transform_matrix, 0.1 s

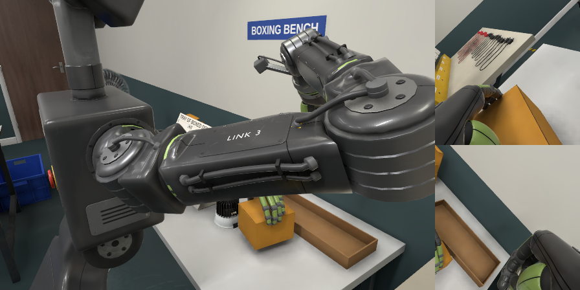R 442 -199 382, 0 1 -100, 97 26 0, 0, tips 9 55 116, 20 34 113, 6 45 64, -10 43 57, -22 41 52. L 432 -34 103, -3 -14 -99, 22 97 -14, 96, tips 16 15 121, 21 -113 119, 4 -110 122, -12 -111 119, -28 -107 100. Base. Camera -61 -613 613, 48 80 -36, 85 -53 -3
right matrix: -0.256 0.967 -0.001 0.442 0.967 0.256 0.005 -0.199 0.005 0.001 -1.000 0.382; gripper: 0.000; thumb: 0.009 0.055 0.116; index: 0.020 0.034 0.113; middle: 0.006 0.045 0.064; ring: -0.010 0.043 0.057; little: -0.022 0.041 0.052
left matrix: -0.976 0.216 -0.033 0.432 0.219 0.966 -0.137 -0.034 0.002 -0.141 -0.990 0.103; gripper: 0.096; thumb: 0.016 0.015 0.121; index: 0.021 -0.113 0.119; middle: 0.004 -0.110 0.122; ring: -0.012 -0.111 0.119; little: -0.028 -0.107 0.100
base: 0.000 0.000 0.000

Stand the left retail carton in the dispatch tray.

right matrix: -0.256 0.967 -0.001 0.442 0.967 0.256 0.005 -0.199 0.005 0.000 -1.000 0.382; thumb: 0.012 0.041 0.124; index: 0.021 0.052 0.122; middle: 0.006 0.045 0.062; ring: -0.010 0.043 0.056; little: -0.022 0.042 0.050
left matrix: -0.976 0.217 -0.031 0.431 0.219 0.966 -0.138 -0.034 0.001 -0.141 -0.990 0.109; thumb: 0.012 -0.005 0.124; index: 0.020 -0.096 0.124; middle: 0.004 -0.099 0.123; ring: -0.012 -0.104 0.121; little: -0.028 -0.108 0.100
